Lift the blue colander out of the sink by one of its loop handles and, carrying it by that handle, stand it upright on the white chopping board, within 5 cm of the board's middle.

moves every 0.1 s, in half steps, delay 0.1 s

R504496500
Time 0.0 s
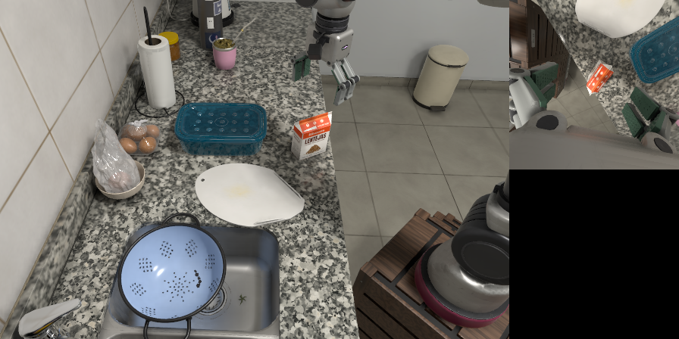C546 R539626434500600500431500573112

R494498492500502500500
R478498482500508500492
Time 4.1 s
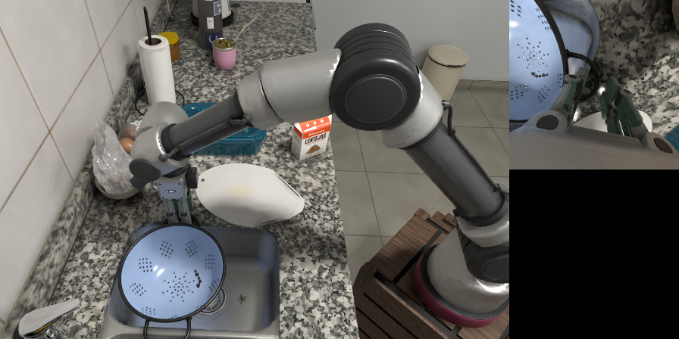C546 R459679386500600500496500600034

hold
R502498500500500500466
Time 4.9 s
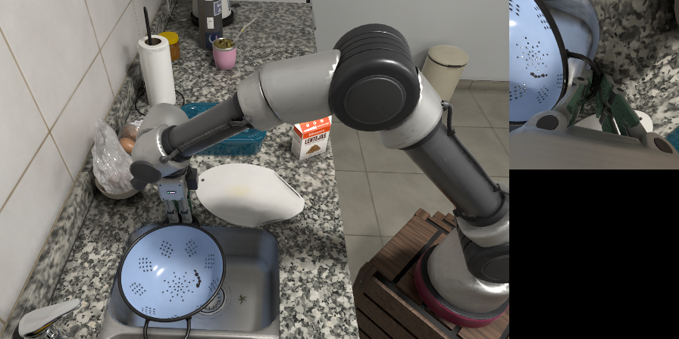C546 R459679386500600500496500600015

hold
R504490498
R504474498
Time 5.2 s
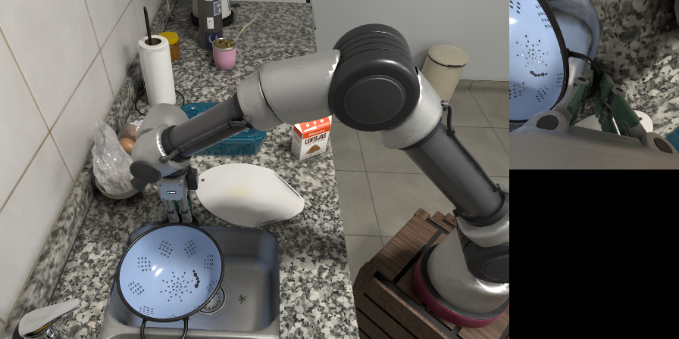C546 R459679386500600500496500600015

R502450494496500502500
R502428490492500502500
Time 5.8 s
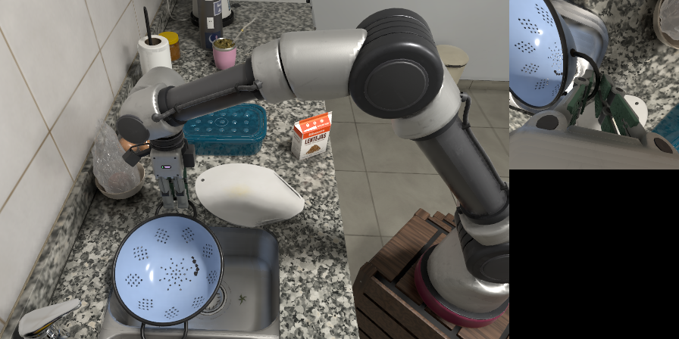C546 R460659382501599487496513599015

R504424468464500499500
R504432466464500499500
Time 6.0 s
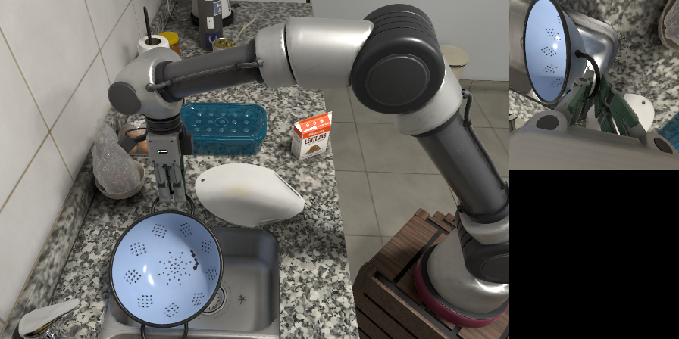C546 R460651378501597475496525597013

R505434462464500501500
R505434456464500501500
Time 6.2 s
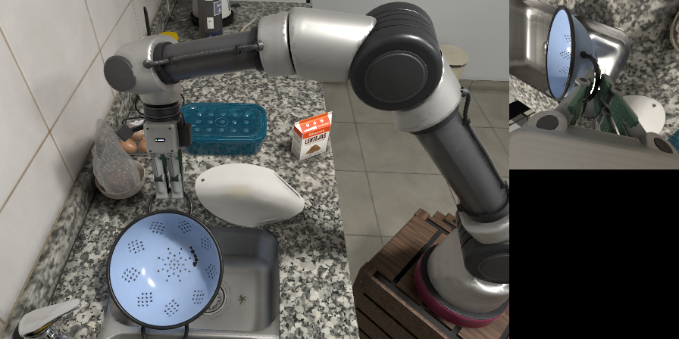C546 R460644374502593463497537593012

R505430450468500498500
R503424444474500498500
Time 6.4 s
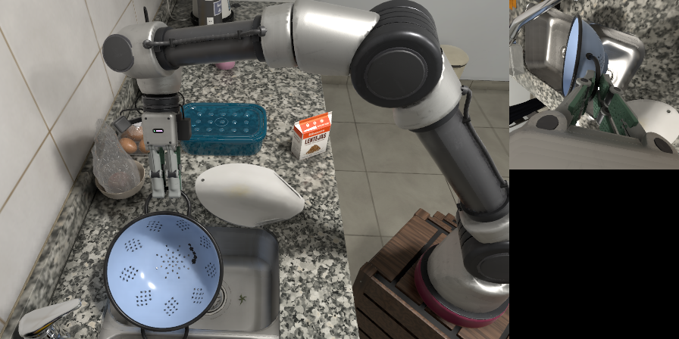C546 R460638369501587451497549587010

R505414448482500500500
R506406466
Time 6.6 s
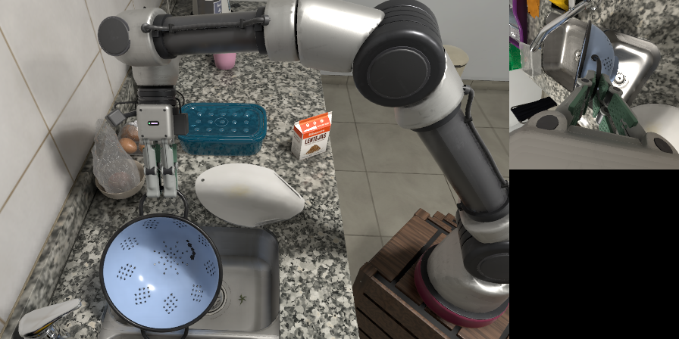C546 R460630363502583445497556583008

R504414486
R502432500
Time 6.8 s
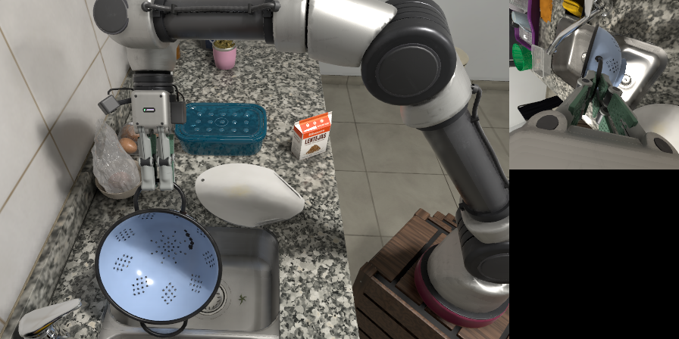C546 R460620360502582443497557582007

R502456502
R504476502
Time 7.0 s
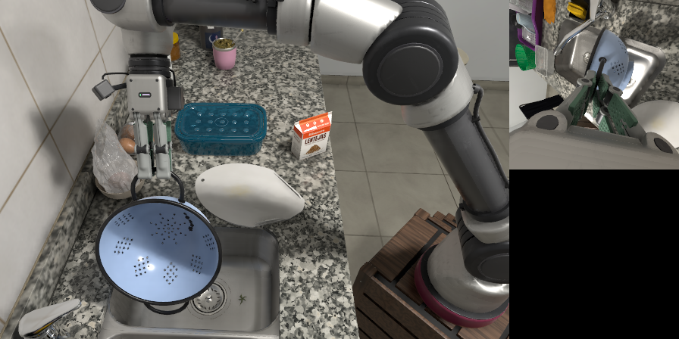C546 R460614361502583444497556583008

R504490500498500500500
hold
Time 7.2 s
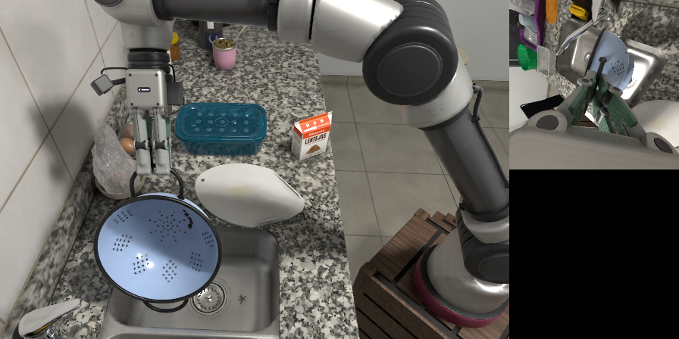C546 R460613360502582443497557582008

hold
hold
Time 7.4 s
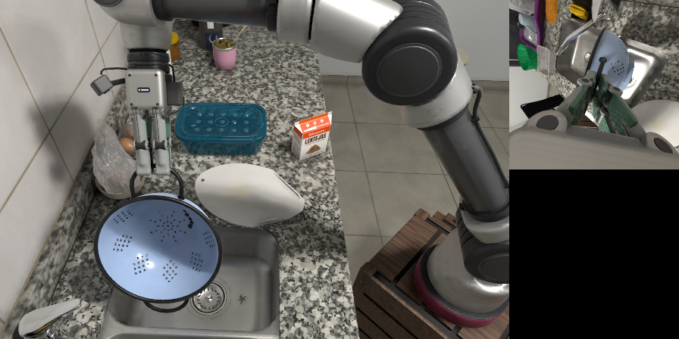C546 R460613360502582443497557582008

R516492516
R532494532498502500500
R553496551498506500500
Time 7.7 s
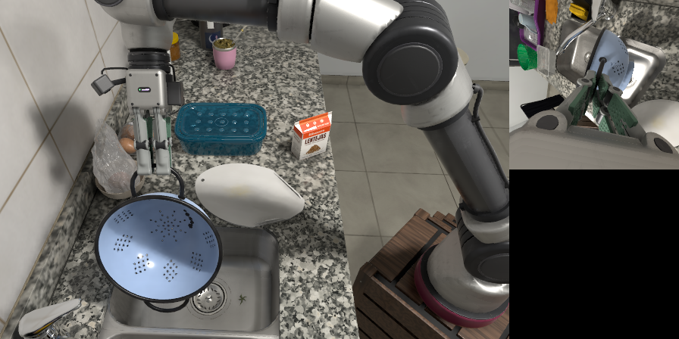C546 R461613361502582443497557582008

R569502563498508500500
R577508571500512500500
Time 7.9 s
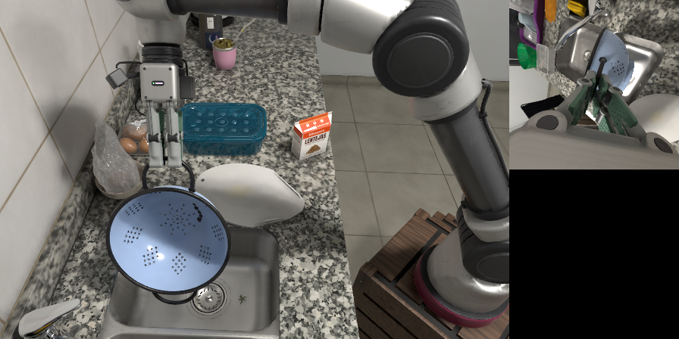C546 R466614366501582443499557582008

R577516573500514498500
R575524573500514498500
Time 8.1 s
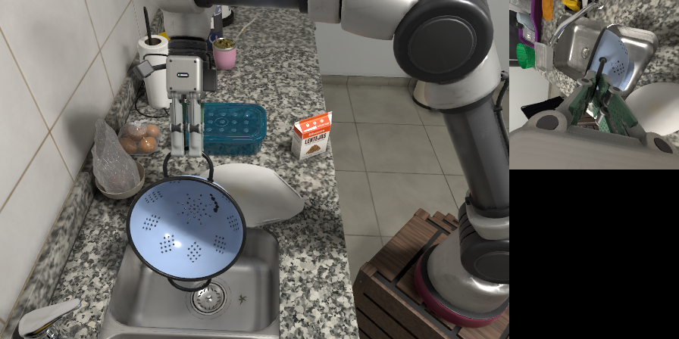C546 R474615374497582443502558582008

R571530573500514498500
R559532571500510498500
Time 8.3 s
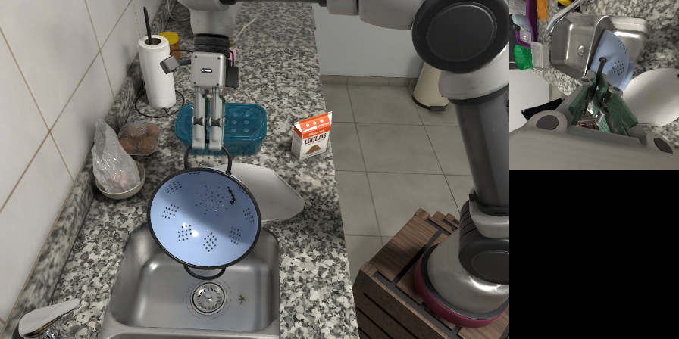C546 R482618382494582443507558581008

R545534567500508498500
R533532562
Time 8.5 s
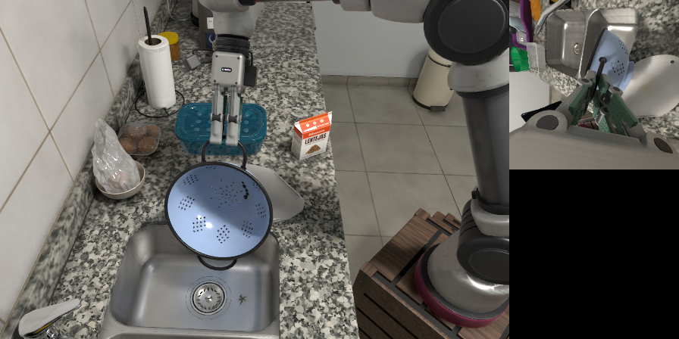C546 R488622390492582443511558581008

R523526558
R515522558502500500500
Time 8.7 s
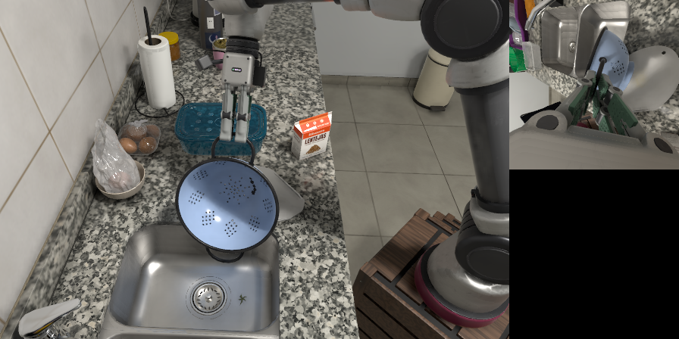C546 R492626396491582443513558581008

R513520562506500500500
R513520570514500498500
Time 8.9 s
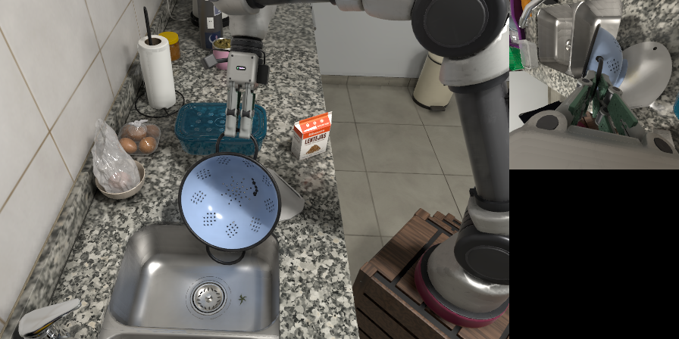C546 R493629402491582443513558581007

R515524574520500496500
R513528572526500496500
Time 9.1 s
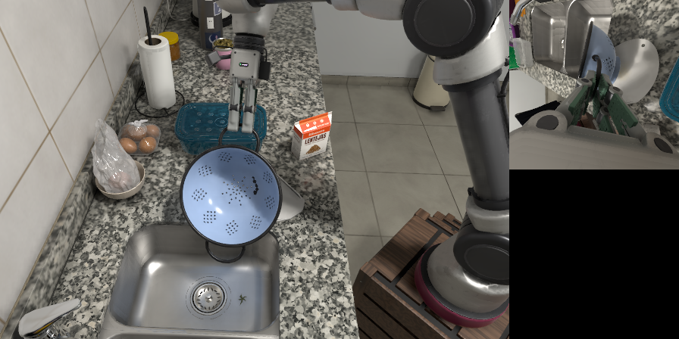C546 R495631410492584446513555583008

R513530566532500496500
R513532558534500496500
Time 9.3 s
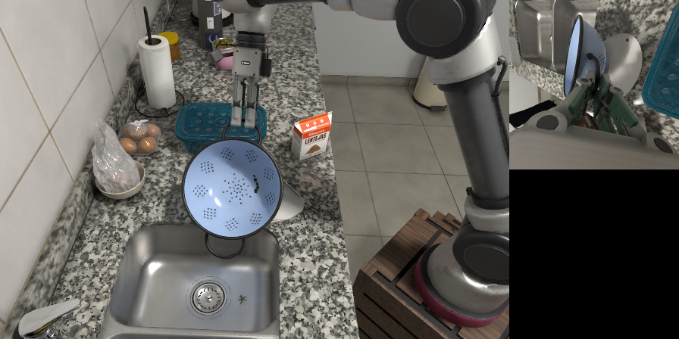C546 R496635418493588453514548587011

R511532550534500496500
R509534546534500496500
